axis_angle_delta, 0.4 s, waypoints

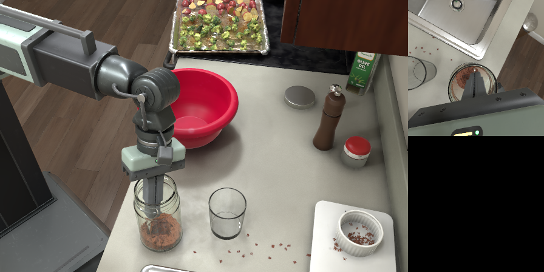R 691 119 115, 16 -28 -95, -26 -94 23, 1. Camera 1102 -145 821, -49 49 -72, 71 70 0

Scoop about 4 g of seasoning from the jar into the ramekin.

position: 0.1 -0.5 1.2; rotation: -0.98 -0.17 0.13 8.0; gripper: 0.0
